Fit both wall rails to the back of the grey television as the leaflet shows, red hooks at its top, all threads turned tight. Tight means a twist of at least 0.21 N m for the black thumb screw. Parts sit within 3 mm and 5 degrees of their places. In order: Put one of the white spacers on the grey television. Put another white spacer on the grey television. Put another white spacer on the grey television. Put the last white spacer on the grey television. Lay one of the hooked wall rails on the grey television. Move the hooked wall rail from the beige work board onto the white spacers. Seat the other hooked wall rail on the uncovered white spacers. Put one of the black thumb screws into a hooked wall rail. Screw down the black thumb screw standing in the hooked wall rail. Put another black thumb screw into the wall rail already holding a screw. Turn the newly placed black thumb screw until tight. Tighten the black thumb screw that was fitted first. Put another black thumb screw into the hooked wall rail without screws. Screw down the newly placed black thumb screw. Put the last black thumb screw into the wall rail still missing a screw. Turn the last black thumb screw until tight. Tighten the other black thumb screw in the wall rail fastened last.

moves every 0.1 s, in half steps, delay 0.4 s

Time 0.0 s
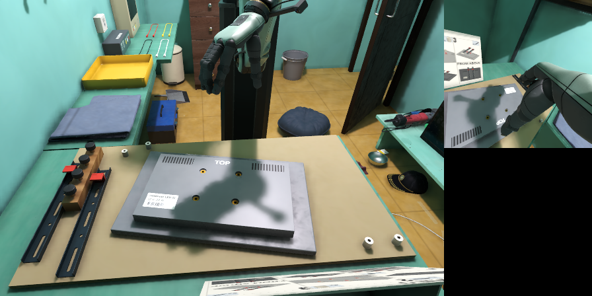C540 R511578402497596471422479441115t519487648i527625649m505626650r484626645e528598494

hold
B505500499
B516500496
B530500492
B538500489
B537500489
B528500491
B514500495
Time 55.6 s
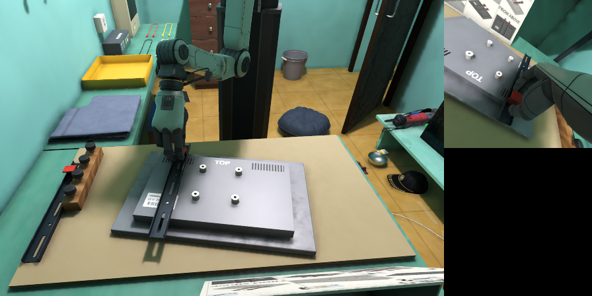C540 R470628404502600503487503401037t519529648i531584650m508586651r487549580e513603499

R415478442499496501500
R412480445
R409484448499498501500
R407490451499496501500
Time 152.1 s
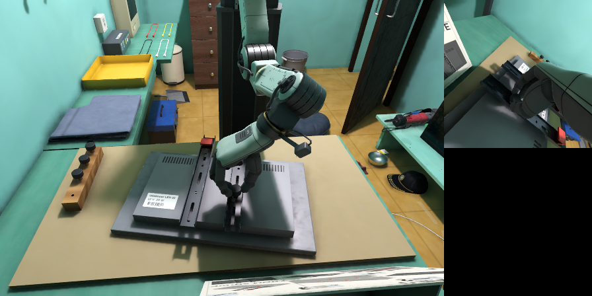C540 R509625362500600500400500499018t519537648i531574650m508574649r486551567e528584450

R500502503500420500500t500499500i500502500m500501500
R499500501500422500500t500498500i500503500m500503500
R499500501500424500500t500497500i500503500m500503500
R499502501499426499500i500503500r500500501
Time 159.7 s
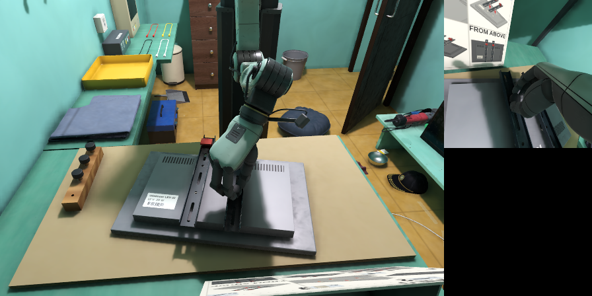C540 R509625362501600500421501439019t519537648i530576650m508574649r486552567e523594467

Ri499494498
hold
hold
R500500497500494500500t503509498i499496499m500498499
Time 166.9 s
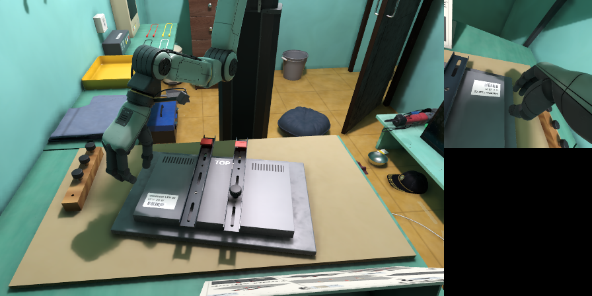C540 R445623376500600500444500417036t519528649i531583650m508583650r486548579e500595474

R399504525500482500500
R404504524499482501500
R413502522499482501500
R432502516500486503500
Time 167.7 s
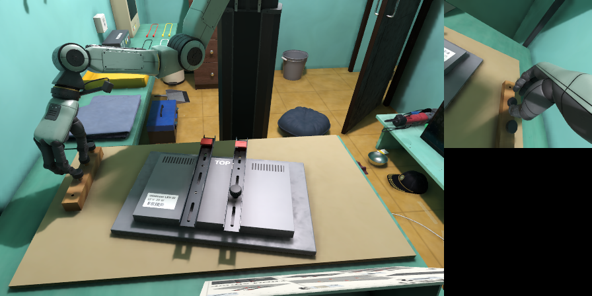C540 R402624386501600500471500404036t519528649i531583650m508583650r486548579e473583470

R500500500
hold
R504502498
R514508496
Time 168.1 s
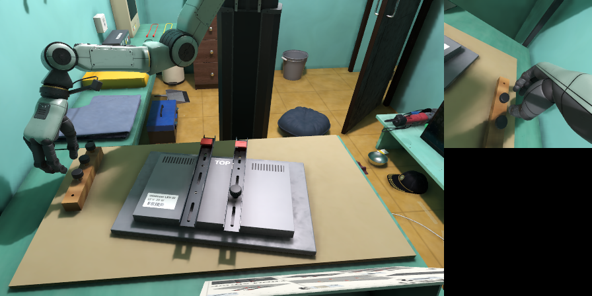C540 R397625387501600500474500403036t519528649i531583650m508583650r486548579e467579469

R522514493
R524520492
R519522493
R510522495
R504520498t500505500i500497500m500496500
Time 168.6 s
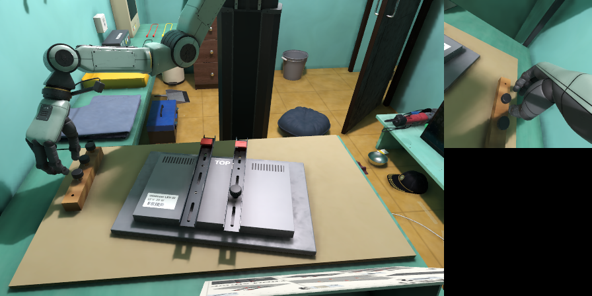C540 R399626387500600500474500404036t519528649i531583650m508583650r486548579e468580470

R501514501t500507500i500495500m500495500
R500508500m500494500
R500504500t500506500i500495500m500494500
Ri500495500
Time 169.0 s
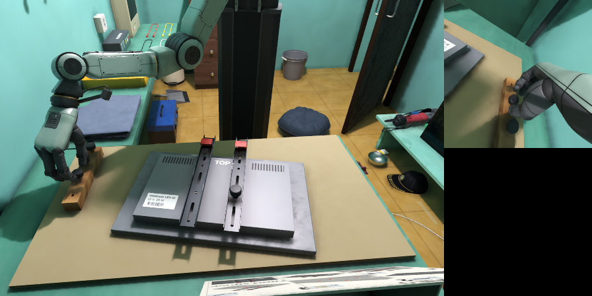C540 R402631385500600500474500404036t519529649i531583650m508583650r486548579e471582470

Rt501507498i499498499m500497498
Rt501515495i499495498m499494497r500500497
R500498500t501511497i499497499m499496498r500500496
R500492500t500509497
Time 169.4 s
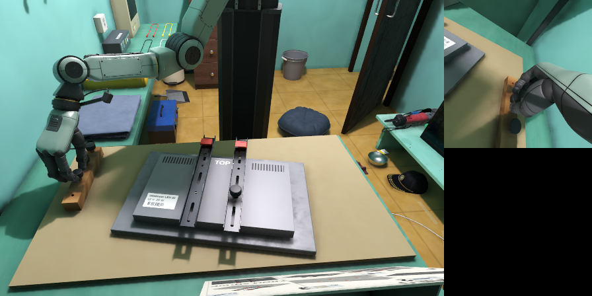C540 R402632385500600500474500404022t519536649i531577650m508576650r486548579e472582470

R500482500t500510497i499495499m500495498r500500497
R500472500r500500497
R500460500i499494498m500494498r500500497
R503450500500498500500r500501497
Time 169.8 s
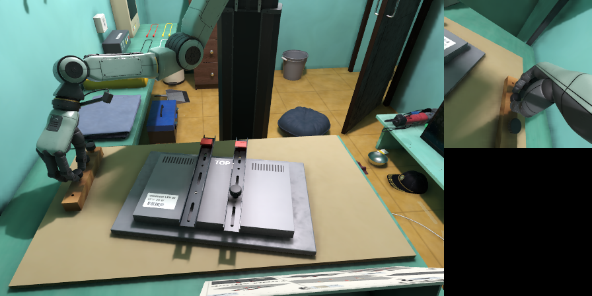C540 R402632385500600500474500404019t520538648i530577650m508576650r486548576e472582470

R513442501501494501500
R530442500500490500500t501512497m500494498r500501497
R552448499500484500500t501513497i500494499r500501497
R576456499501476499500t501515496i500493498m500493497
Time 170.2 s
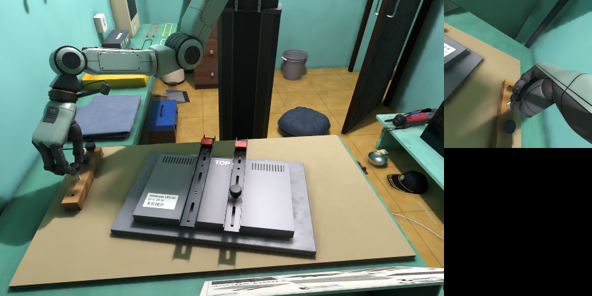C540 R402625385500600500474500404019t519538648i530576650m508576650r486548572e471582470

R592466499501470499500t501516495i499492498m500492497r500502498
R600476499501466499500
R605486500501464499500t501514496i499493498
R606492498501462499500t500513496m500493497
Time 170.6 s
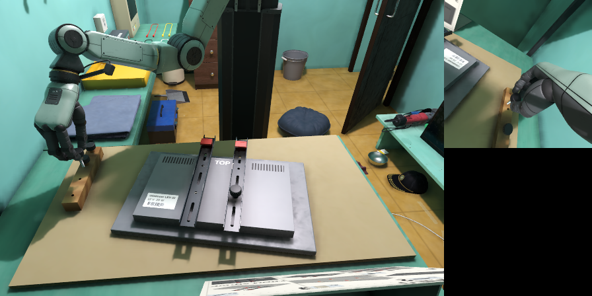C540 R411613385499600500483499401019t519538648i531576650m508576650r486550569e473583469

R606496498500462497500t500512496
R608500500500464497500t500512497
R609502498501464499500i499494499m499494498
R609502498501464499500
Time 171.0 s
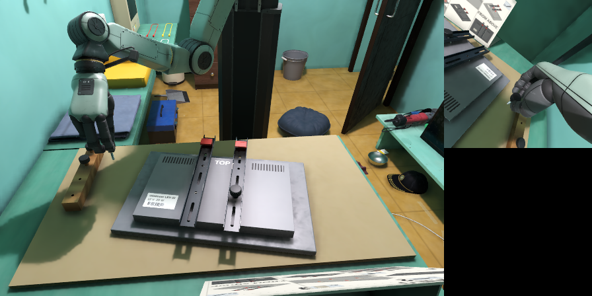C540 R433608386499600500509500400018t520539648i531576650m508576650r486552567e480587470

R607500497501464499500
R608502500500462497500t501511497i499495498m500494498
R608504500500462497500t501509497m500495498
R608508500501464499500t501508498i499496499
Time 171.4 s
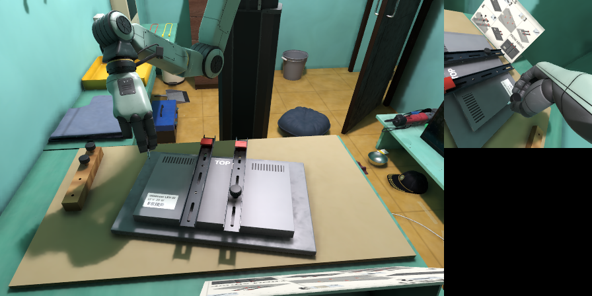C540 R457607386499600500536500407019t519538649i531576650m508576650r486552567e488591471

R609512498501464499500i499496499
R606518498501464499500t501511497i499495498
R600522499500466497500
R589524499500470497500m500495498
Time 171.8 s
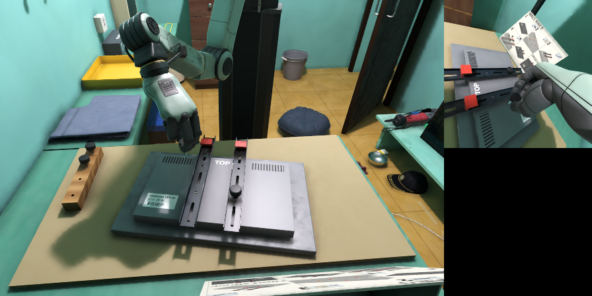C540 R480608386499600500560500420019t519538648i531576650m508575650r486552567e496593471

R569522500500476497500t501513497i499494499m500494498
R547516499501484499500t502514496i499493499m500493498
R527510500501492499500t502515496i499492498
R511504499t501513497i499493498
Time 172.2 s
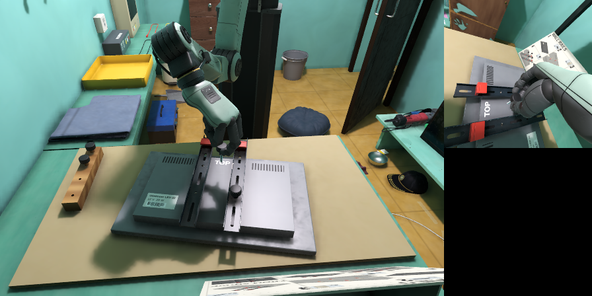C540 R503612386499600500579501439019t519538648i531576649m508575649r486552567e504595471

Rt501511497i499494498m500494498
R500500500499500499500t501506498i499497499m500497499
Rt501505498i499498499m500498499
R499502501t501504499r500499501
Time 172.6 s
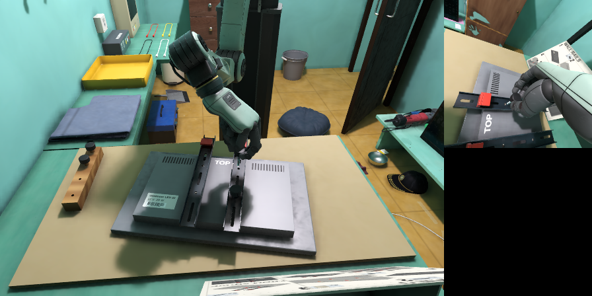C540 R512615386499600501585501447018t519538648i531576650m508575650r486552567e507595471

R499506501t500506499i499497499m500497499r500499502
R497510503t500509498i499495499m500495498r500500501
R497512503500500497500t501511497
R499510501t501510497r500501499
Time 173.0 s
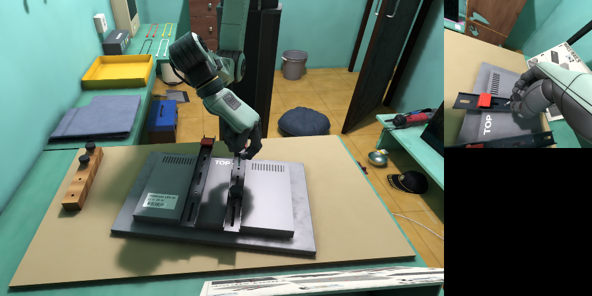C540 R512615386500600500585500447019t519537648i531576650m508576650r486552567e507595471

R499508501t501509498
R500508500
R500508500
R500506500t501508498m500496499
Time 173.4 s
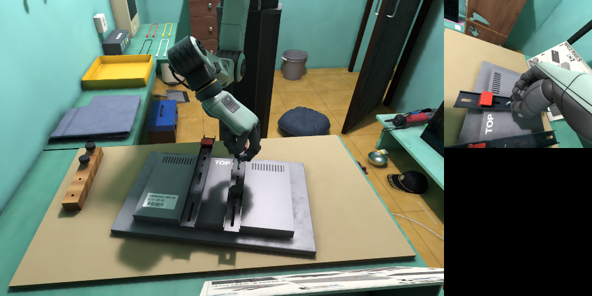C540 R512617386501600500585499447019t519538648i531576650m508575650r486551568e507596472

R500506500i499496499
Rt500507498m500497499
hold
hold
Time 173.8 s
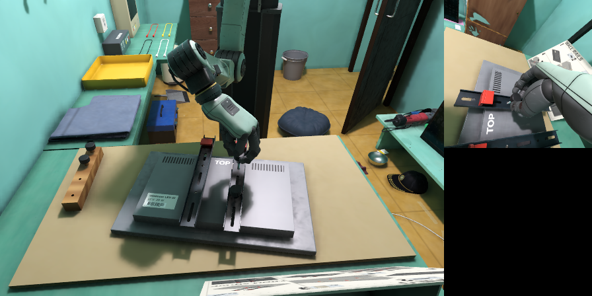C540 R512619387501600500585499447019t519538649i531576650m508575650r486552568e508596473

R500506500
R500510500
R500512500
R500514500
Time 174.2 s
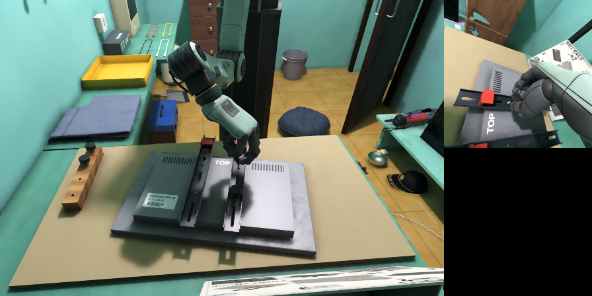C540 R512620387501600500585499447019t519537649i530576650m508575650r486552568e508596473

R503514500
R503510500500500503500
R501506499
R501504499
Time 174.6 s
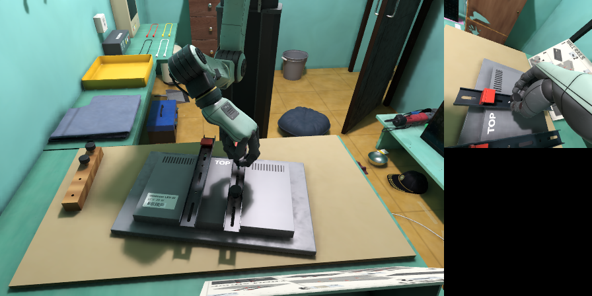C540 R512622386501600500585499447019t519537649i530576650m508575650r486552568e508596474

hold
hold
R500500500500516500500t501511497i500496499m500496499
R500498500500534500500t501513497i499495499
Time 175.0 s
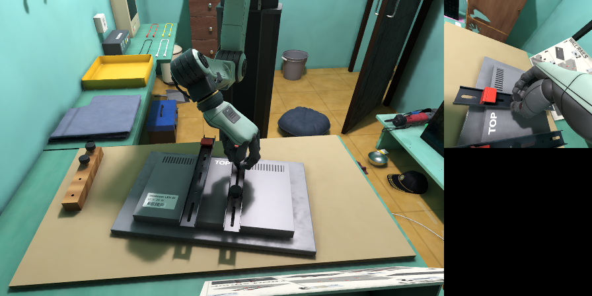C540 R512624386500600500585500447019t519537649i530576650m508575650r486552568e508597474

R501498499500554500500
R503500500499572501500t501508498i499497499m500498499r500500499
R503500500499578501500
R501500499500576500500
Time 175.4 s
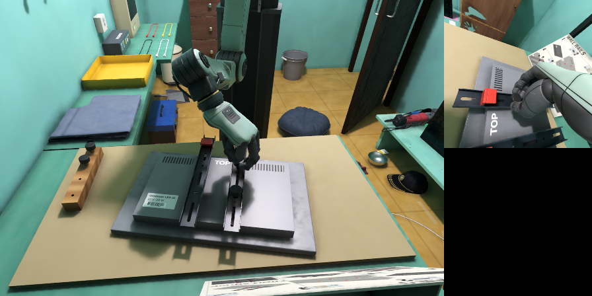C540 R512624386500600500580500440019t519537649i531575650m508575650r486552568e509597476

R501500499500572500500
R501498499499568501500t502510498m500497499
R501498499499568501500
R501500499499568501500t503511497
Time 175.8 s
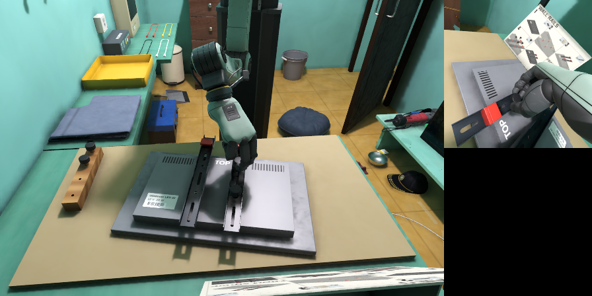C540 R512624387500600501539500408019t518537649i530575650m508575650r486552567e514601487

R501500499499568501500t503510498
R501500499500568500500t503509498
R501500499501570501500
R501500499501574501500
